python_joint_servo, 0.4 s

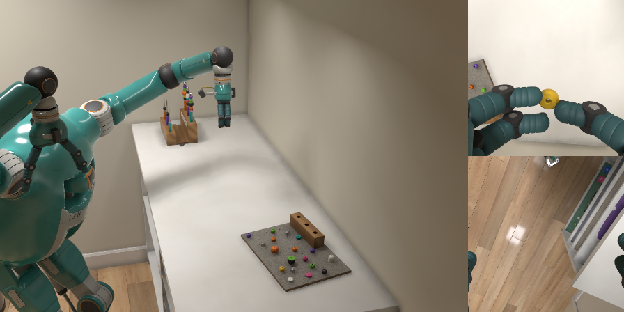R joints 169 100 -91 121 140 -115 4, 279 -284 1166, -1 0 -100, 47 88 0, 126, tips 0 -75 146, 12 74 147, -12 74 147. L joints 110 90 -55 91 -69 104 146, 503 344 1074, 7 -18 -98, -37 91 -20, 6, tips 0 16 129, 12 -11 132, -12 -4 129. Torso joints 395. Base. Camera 1034 -1270 1772, -26 86 -43, 96 29 0
right.servo_j([2.950, 1.744, -1.581, 2.119, 2.439, -2.014, 0.067])
right.gripper.move(0.126)
right.move_thumb(0.000, -0.075, 0.146)
right.move_index(0.012, 0.074, 0.147)
right.move_middle(-0.012, 0.074, 0.147)
left.servo_j([1.916, 1.570, -0.967, 1.588, -1.197, 1.811, 2.554])
left.gripper.move(0.006)
left.move_thumb(0.000, 0.016, 0.129)
left.move_index(0.012, -0.011, 0.132)
left.move_middle(-0.012, -0.004, 0.129)
torso.move(0.395)
base.move(0.000, 0.000, 0.000)

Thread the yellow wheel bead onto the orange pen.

left.servo_j([1.778, 1.871, -0.951, 1.704, -1.087, 1.762, 2.317])
left.gripper.move(0.000)
left.move_thumb(0.000, 0.011, 0.127)
left.move_index(0.012, -0.006, 0.131)
